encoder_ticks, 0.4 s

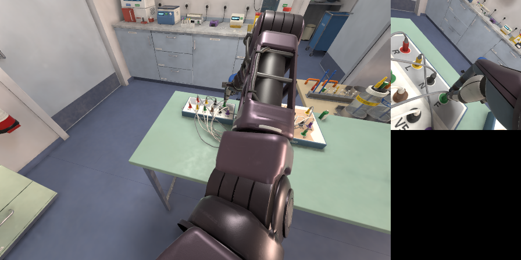R joints -27 121 -54 77 64 16 103, 306 -673 930, 12 7 -99, 60 -80 1, 0, tips 12 32 106, 14 42 105, 5 37 58, -8 34 52, -18 33 47. Torso joints 653. Base. Head -56 48. Camera 91 -65 1373, 37 -56 -74, -83 -55 0
1743,3426,1430,2923,2782,2225,3215,0,12,32,106,14,42,105,5,37,58,-8,34,52,-18,33,47,653,0,0,2048,1405,2589

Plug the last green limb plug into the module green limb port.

1728,3417,1435,2914,2777,2231,3223,0,13,46,102,15,32,102,5,37,59,-8,35,52,-18,34,47,652,0,0,2048,1406,2589
